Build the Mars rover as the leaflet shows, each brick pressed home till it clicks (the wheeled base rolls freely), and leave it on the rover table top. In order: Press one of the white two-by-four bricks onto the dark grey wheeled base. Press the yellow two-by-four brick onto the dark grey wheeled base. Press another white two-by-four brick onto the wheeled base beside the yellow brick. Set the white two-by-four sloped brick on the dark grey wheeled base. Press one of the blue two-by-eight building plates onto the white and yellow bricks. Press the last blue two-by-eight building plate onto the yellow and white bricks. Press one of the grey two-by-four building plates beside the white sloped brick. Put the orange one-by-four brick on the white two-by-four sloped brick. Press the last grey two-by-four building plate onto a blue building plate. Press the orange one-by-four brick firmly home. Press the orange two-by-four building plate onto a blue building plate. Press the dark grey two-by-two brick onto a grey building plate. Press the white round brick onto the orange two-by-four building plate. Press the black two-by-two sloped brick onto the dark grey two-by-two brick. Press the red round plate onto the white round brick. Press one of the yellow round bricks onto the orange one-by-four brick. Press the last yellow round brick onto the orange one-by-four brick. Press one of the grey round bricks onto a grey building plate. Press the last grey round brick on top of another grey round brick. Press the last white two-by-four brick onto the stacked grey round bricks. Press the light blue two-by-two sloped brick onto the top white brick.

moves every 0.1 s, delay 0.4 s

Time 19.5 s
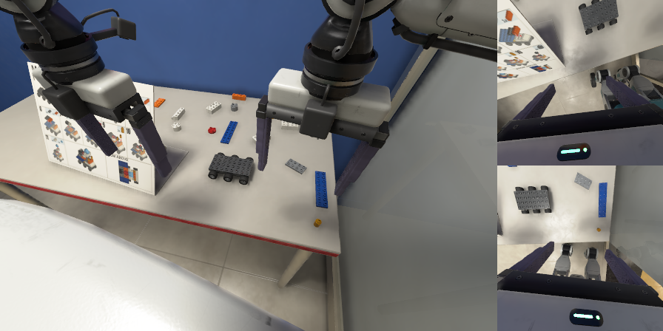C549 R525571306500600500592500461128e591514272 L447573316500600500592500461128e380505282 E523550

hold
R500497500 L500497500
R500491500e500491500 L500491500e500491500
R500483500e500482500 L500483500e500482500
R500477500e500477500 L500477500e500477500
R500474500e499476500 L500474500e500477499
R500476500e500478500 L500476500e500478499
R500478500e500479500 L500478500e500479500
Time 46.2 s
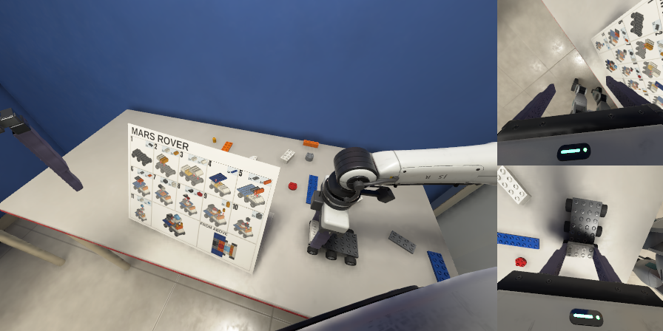C547 R549632311500600500472500404062e620545295 L417567290500600500570500571128e375510229 E485547

R503476504500503500510
R512478516500509500500
R521486529500515500500
R526492535500518500500
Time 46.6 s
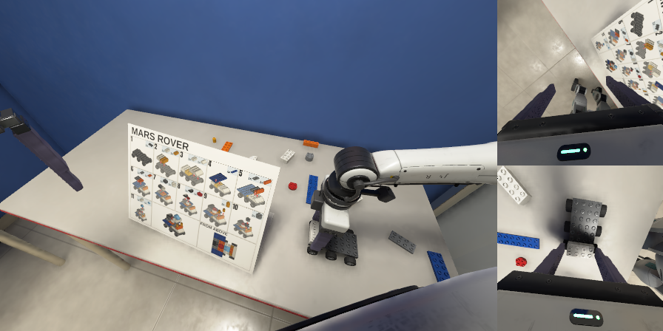C547 R549631311500600500472500404075e620545295 L417567290500600500570500571128e375510229 E485547

R526495536500518500500
R526497536500518499500
R526498536500518499500e501494500
R527499536501518500500
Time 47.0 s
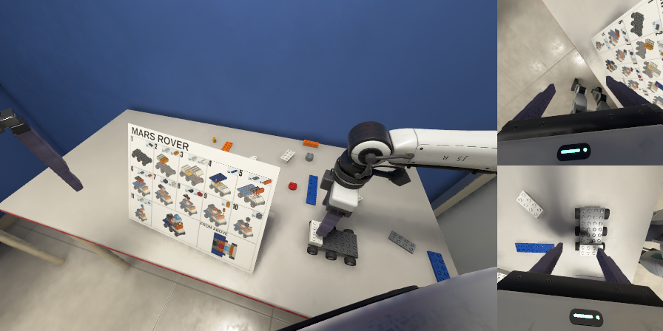C547 R556623320500600500457500410085e623542291 L417567290500600500570500571128e375510229 E485547

R527500537501518500500
R526501536500518499500
R526501537500518499500
R526502537501518500500
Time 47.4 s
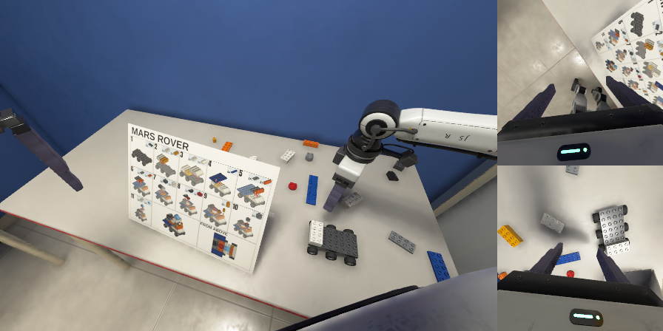C547 R567621335500600499434499425085e625540290 L417567290500600500570500571128e375510229 E485547

R527503536501518500500
R526505536501518499500
R525508536501518499500
R525511535501518499500
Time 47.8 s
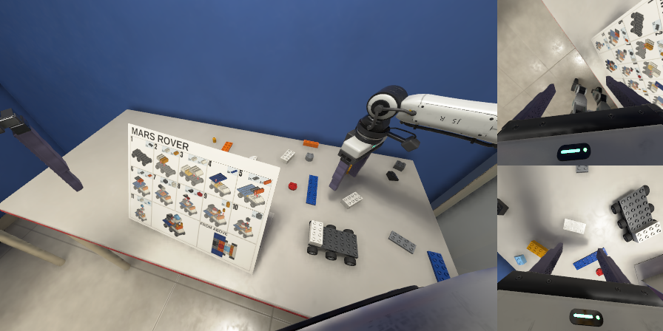C547 R579622351500600499416499446085e623540292 L417567290500600500570500571128e375510229 E485547

R525514534501518499500
R521515529501516499500
R516515523501513499500
R509509514501507499500
